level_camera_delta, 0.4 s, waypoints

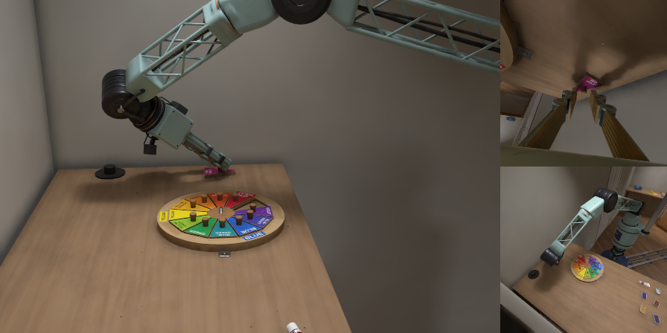R -85 534 1483, 62 63 47, -60 -1 80, 34. Base. Camera 577, 0 35 94, 100 0 0

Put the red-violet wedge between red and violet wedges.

R500500500500500500466 B500500500
